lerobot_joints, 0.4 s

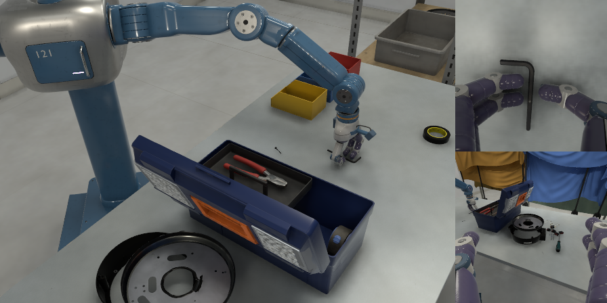R joints 171 66 106 24 -50 -20, 543 -256 369, 41 90 -14, 91 -40 8, 126, tips 0 -75 146, 12 74 147, -12 74 147. L joints 114 69 44 -27 -54 76, 378 772 -1, 2 6 -100, 62 -79 -4, 16, tips 0 17 129, 12 -16 131, -12 -16 130. Torso joints 649. Camera 1366 344 853, -79 7 -61, 12 99 -5
{"right_j1.pos": 170.6, "right_j2.pos": 65.8, "right_j3.pos": 106.1, "right_j4.pos": 23.9, "right_j5.pos": -49.8, "right_j6.pos": -19.7, "right_grip.pos": 100, "right_thumb_x.pos": 0.0, "right_thumb_y.pos": -74.9, "right_thumb_z.pos": 145.6, "right_index_x.pos": 11.5, "right_index_y.pos": 73.6, "right_index_z.pos": 146.7, "right_middle_x.pos": -11.5, "right_middle_y.pos": 73.7, "right_middle_z.pos": 146.7, "left_j1.pos": 114.2, "left_j2.pos": 68.6, "left_j3.pos": 43.8, "left_j4.pos": -26.9, "left_j5.pos": -54.1, "left_j6.pos": 76.2, "left_grip.pos": 12, "left_thumb_x.pos": 0.0, "left_thumb_y.pos": 16.9, "left_thumb_z.pos": 128.8, "left_index_x.pos": 11.5, "left_index_y.pos": -15.9, "left_index_z.pos": 130.9, "left_middle_x.pos": -11.5, "left_middle_y.pos": -15.6, "left_middle_z.pos": 130.1, "t1.pos": 648.7}

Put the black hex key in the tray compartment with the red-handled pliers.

{"right_j1.pos": 170.3, "right_j2.pos": 65.2, "right_j3.pos": 106.1, "right_j4.pos": 24.8, "right_j5.pos": -49.7, "right_j6.pos": -20.3, "right_grip.pos": 100, "right_thumb_x.pos": 0.0, "right_thumb_y.pos": -74.9, "right_thumb_z.pos": 145.6, "right_index_x.pos": 11.5, "right_index_y.pos": 73.6, "right_index_z.pos": 146.8, "right_middle_x.pos": -11.5, "right_middle_y.pos": 73.6, "right_middle_z.pos": 146.8, "left_j1.pos": 112.2, "left_j2.pos": 68.1, "left_j3.pos": 42.9, "left_j4.pos": -24.5, "left_j5.pos": -54.0, "left_j6.pos": 75.1, "left_grip.pos": 7, "left_thumb_x.pos": 0.0, "left_thumb_y.pos": 12.7, "left_thumb_z.pos": 129.6, "left_index_x.pos": 11.5, "left_index_y.pos": -10.9, "left_index_z.pos": 130.9, "left_middle_x.pos": -11.5, "left_middle_y.pos": -11.7, "left_middle_z.pos": 130.9, "t1.pos": 648.2}
